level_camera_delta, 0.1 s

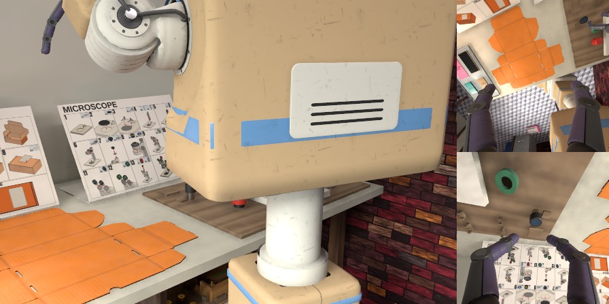R -83 331 1219, -34 90 26, -61 0 -79, 47, tips 0 -32 146, 0 31 147. L -291 14 934, 0 100 0, 91 0 42, 126, tips 0 75 146, 0 -74 147. Base. Camera 452, 0 24 97, 100 -1 0

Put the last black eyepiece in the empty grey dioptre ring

R496528494500500500500t500500500i500500500 L500500500500500500500 B500500500
